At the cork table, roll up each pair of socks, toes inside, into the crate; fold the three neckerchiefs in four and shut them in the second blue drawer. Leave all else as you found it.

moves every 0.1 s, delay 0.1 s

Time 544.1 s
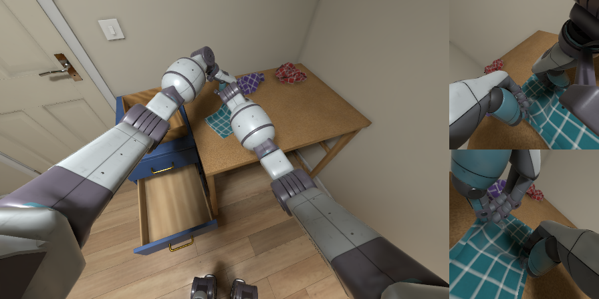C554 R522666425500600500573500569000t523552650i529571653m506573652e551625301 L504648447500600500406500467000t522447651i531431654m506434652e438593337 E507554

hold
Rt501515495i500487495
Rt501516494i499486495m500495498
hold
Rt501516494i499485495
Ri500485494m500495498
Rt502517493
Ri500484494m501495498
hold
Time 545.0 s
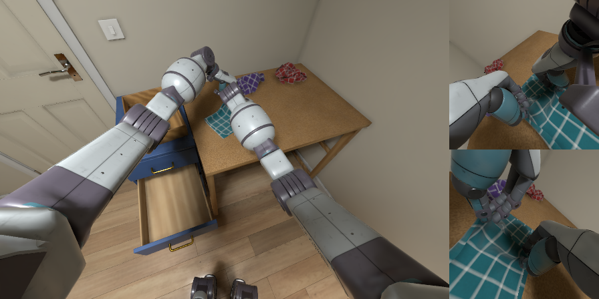C554 R522666425500600500573500569000t523552651i531570654m506570653e551625301 L504648447500600500406500467000t522447651i531431654m506434652e438593337 E507554

R500499500 L500500500500501500500
R501495499500498500500t501518493i498485494m500495498 L500499500
R502490498500495500500 L500499501500501500500
R503487497500493500500 L499498501500501500500
R502486497500493500500i499484494m500495498 L500498501499502500500
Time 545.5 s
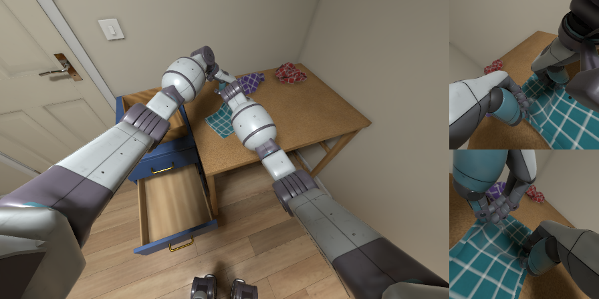C554 R523663424500600500570500572000t523552651i530571654m506570653e552625300 L504648447500600500405500468000t522447651i531431654m506434652e439593338 E507554

R502485497500493500500 L499497501
R501485498499493500500e512498501 L499497501500501500500
R501485498499494500500m501495498 L498497501500501500500
R500484499500496500500 L499497502
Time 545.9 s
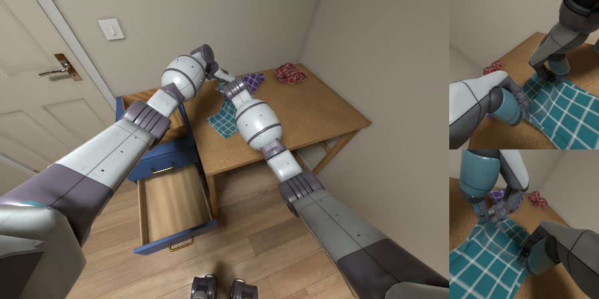C554 R523657423500600500562500578000t522552651i529571654m506570653e556626300 L503647448500600500405500470000t522447651i531431654m506434652e439591339 E507554

R500484499500496501500 L500495502500501500500
R501484499500496501500m500495498 L499496502500501500500
R501484499500496500500 L499496502500501500500
R501484499499497500500 L498496503500501500500
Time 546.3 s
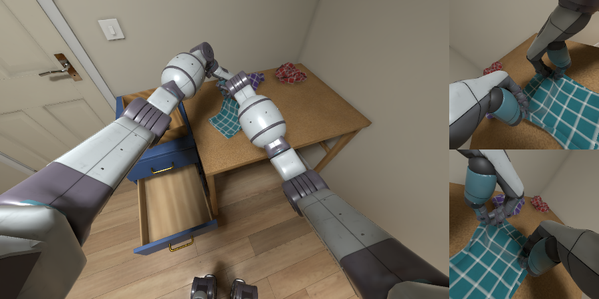C554 R523650423500600500558500582000t522552651i529571655m506569653e559625300 L503645448500600500404500472000t522447651i531431654m506434652e440589339 E507554

R500484500499497500500 L499495503
R500486500500497500500 L498495503500501500500
R499490499500497500500 L499496502
R500494499i500483493 L499498501
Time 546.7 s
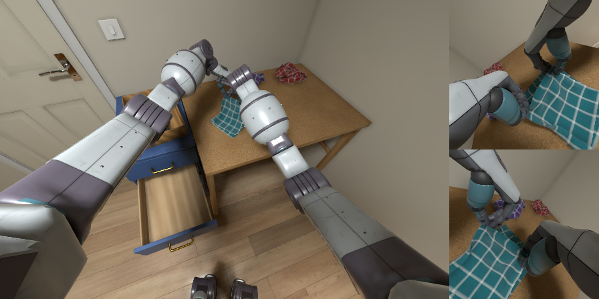C554 R523644422500600500554500584000t522552651i529571655m506569653e560624301 L502644449500600499404500473000t522447651i531431654m506434652e441587340 E507554

hold
hold
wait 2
R500493499 L500493499
R500487498 L500487498
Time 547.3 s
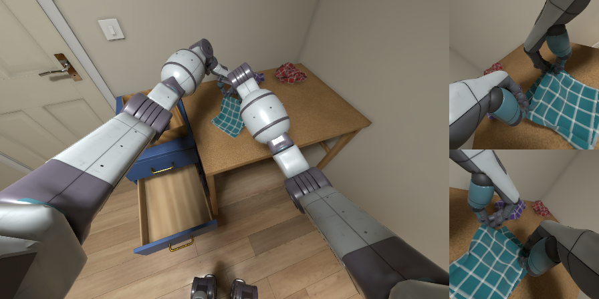C554 R523643422500600500553500585000t523552651i529571654m506569653e561623302 L502643449500600499404500473000t522447651i531431654m506434652e441587341 E507554

R500479497 L500479496
R499477495e504494505 L501477494
R499474494 L501476493
R500475494500499500500 L501475493501500500500
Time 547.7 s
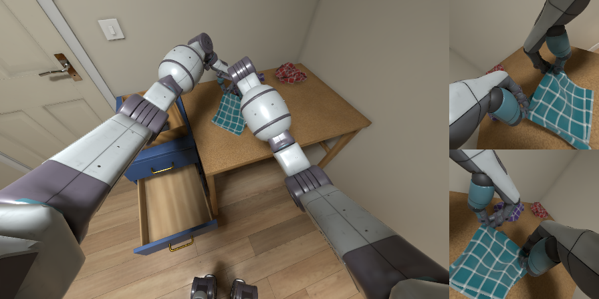C554 R523636421500600500553500585000t523552651i529571654m506569653e561622303 L502636448500600500404500473000t522447651i531431654m506434652e438587340 E507554

R500476493501498499500t502519493 L499476492501499499500
R499476493502497499500 L499476491501498498500e482504497
R498476492502497498500 L498477490500497497500
R499477491502497498500t502519492m500494498 L497477489500497497500
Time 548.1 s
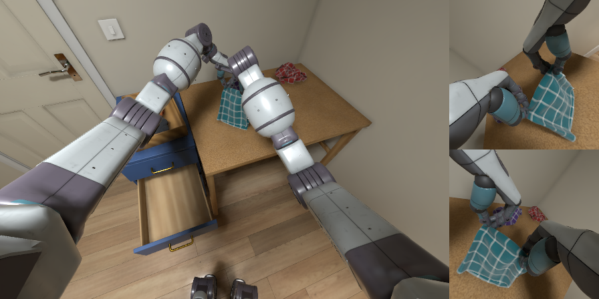C554 R523626418501600502551498586000t523552651i529571655m506570653e563620304 L502626445501600501404501472000t522447651i531431654m506434652e432589339 E507554

R498478490503497498500 L496479488501497496500
R499478489503497499500 L495478487501497496500
R498478488502497499500 L494478486501497497500
R498479488502497499500i500482493 L494479486500497497500
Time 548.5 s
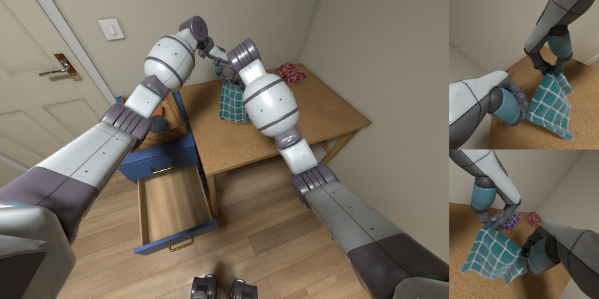C554 R522617415503600506547493588000t522552651i529571655m505569653e565620304 L501617440505600503406506467000t522447651i531431654m506434652e424592336 E507554

R498483490502497499500 L495484488500498497500
R499489493501498499500e506498501 L496490491500499498500
R500495497 L498495495
R500498500
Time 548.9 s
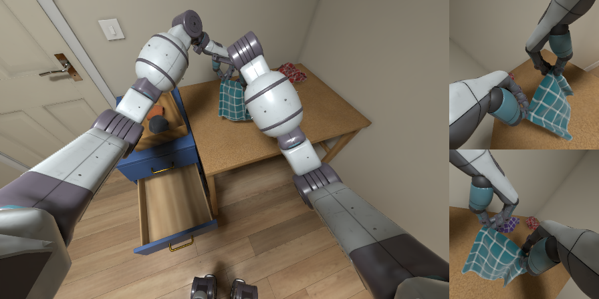C554 R522610411504600509544490589000t523552651i531570655m505569653e567620304 L499610435509600504407510464000t522447651i531431654m506434652e419595334 E507554

hold
hold
hold
hold
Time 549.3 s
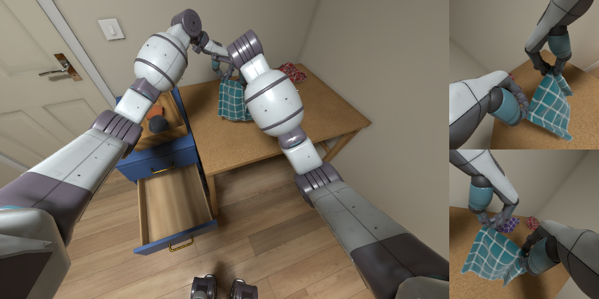C554 R522609410504600509544490589000t523552651i531570655m505569653e567619304 L498609435509600504407510464000t522447651i531431654m506434652e418595334 E507554

hold
hold
hold
hold
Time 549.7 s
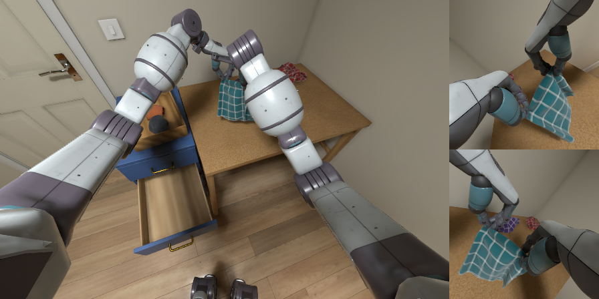C554 R522609410504600509544490589000t523552651i531570655m505569653e567619304 L499609435509600504407510464000t522447651i531431654m506434652e418595334 E507554

hold
hold
hold
hold
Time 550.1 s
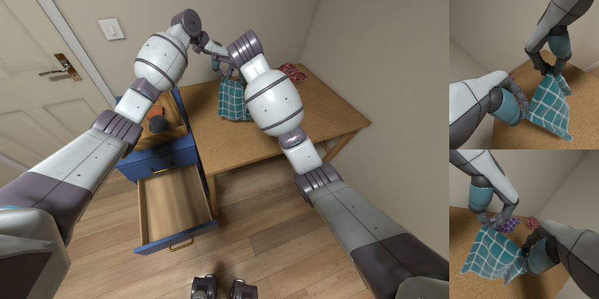C554 R522609410504600509544490589000t523552651i531570655m505569653e568619304 L499609435509600504407510464000t522447651i531431654m506434652e418595334 E507554

hold
hold
hold
hold
